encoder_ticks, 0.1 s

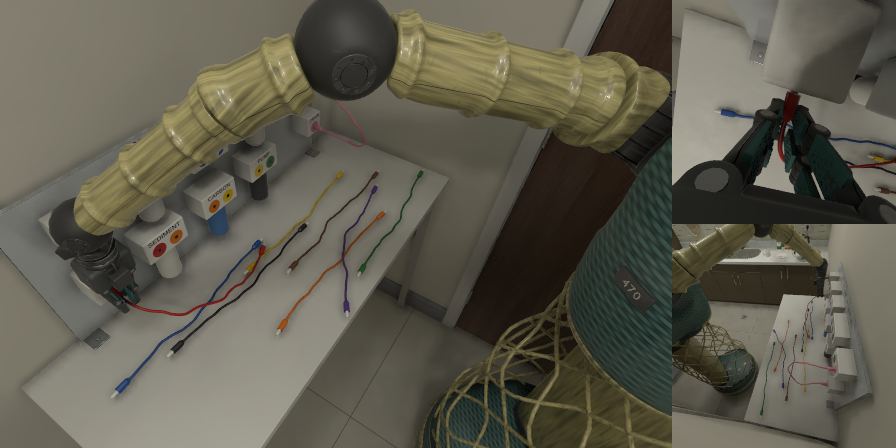R joints 109 0 -7 59 2 -45 41, 981 -295 164, 8 -10 -99, -70 -71 2, 13. Torso joints 782. Base. Camera 683 231 867, -17 -67 -72, -98 20 4
3294,2044,1963,2724,2072,1532,2515,13,782,0,0,2048

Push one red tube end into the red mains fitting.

3290,2049,1960,2712,2069,1540,2510,0,782,0,0,2048
